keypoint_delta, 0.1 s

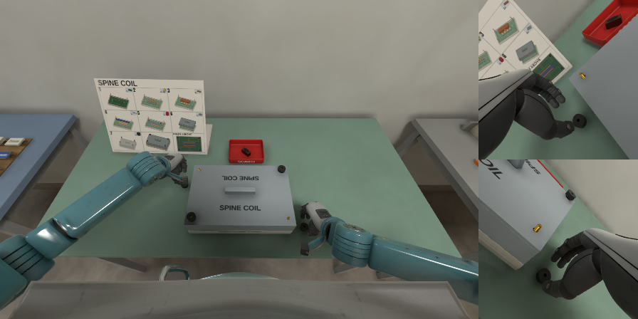R 220 620 203, 1 100 0, 1 0 100, 35, tips 15 22 124, 24 72 125, 6 72 126. L -211 590 367, 0 100 -1, -2 -1 -100, 35, tips 15 -22 124, 24 -72 125, 7 -72 125. Base. Head 0 53. Camera 667, 0 80 60, 100 0 0

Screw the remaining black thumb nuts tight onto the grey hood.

R500500500t500500500i501500500m500500500 L501527499499501496498500505t500500499i500501500 B500500500
